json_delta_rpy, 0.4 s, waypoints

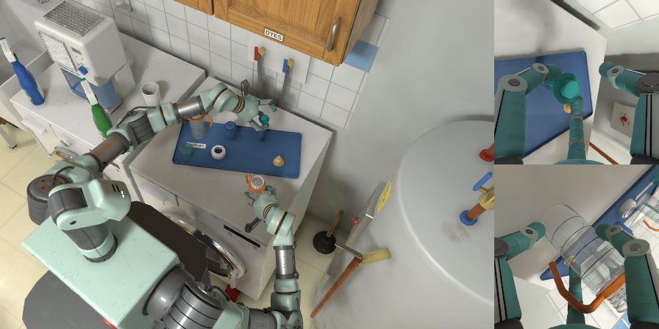R 499 -84 64, 43 60 -67, 38 55 74, 67, tips 0 -50 147, 33 16 152, -34 17 152. L 750 59 144, 60 -39 -70, 59 -39 71, 49, tips 0 39 147, 26 -14 147, -25 -15 147. Base. Camera -41 -389 1252, 45 29 -85, 58 -81 2

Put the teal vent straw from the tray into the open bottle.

{"right": {"position": {"x": -0.2, "y": 1.4, "z": -5.7}, "rotation": {"roll": -0.5, "pitch": 0.7, "yaw": 0.1}, "grip": 0.36, "thumb": {"thumb_x": 0.0, "thumb_y": -0.2, "thumb_z": 0.0}, "index": {"index_x": -21.0, "index_y": -6.6, "index_z": -4.9}, "middle": {"middle_x": 22.3, "middle_y": -7.2, "middle_z": -5.1}}, "left": {"position": {"x": 0.9, "y": 0.5, "z": 23.2}, "grip": 0.24, "thumb": {"thumb_x": 0.0, "thumb_y": 0.7, "thumb_z": 0.1}, "index": {"index_x": -6.7, "index_y": 0.5, "index_z": -1.7}, "middle": {"middle_x": 5.3, "middle_y": 1.0, "middle_z": -1.3}}}
